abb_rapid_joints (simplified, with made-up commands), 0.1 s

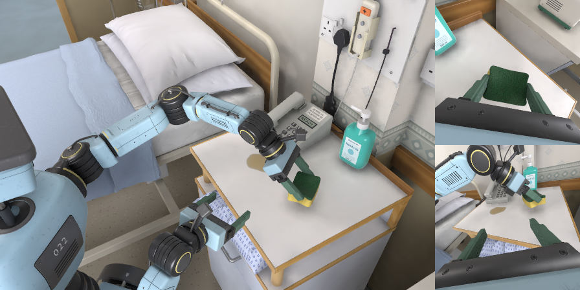R joints 61 -5 -45 96 -128 61 2, 464 205 95, 32 90 -29, 94 -33 0, 92. L joints 107 55 -95 83 85 -59 -160, 632 347 65, 67 -13 -73, -18 -98 0, 75. Torso joints 108. Camera 643 -300 812, -26 68 -69, 95 30 -6
T_ROB_R: MoveAbsJ [60.7,-4.5,-44.9,95.7,-128.4,60.8,2.1], v10, fine, tool0;
T_ROB_R: g_MoveTo 91.7;
T_ROB_L: MoveAbsJ [106.9,55.0,-94.7,82.8,84.8,-59.3,-159.7], v10, fine, tool0;
T_ROB_L: g_MoveTo 75.0;
Set_torso [107.5];

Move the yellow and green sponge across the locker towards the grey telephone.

T_ROB_R: MoveAbsJ [60.8,-4.6,-44.9,95.6,-128.4,60.8,2.1], v10, fine, tool0;
T_ROB_L: MoveAbsJ [108.8,64.4,-95.1,91.8,89.7,-59.9,-167.0], v400, fine, tool0;
T_ROB_L: g_MoveTo 74.0;
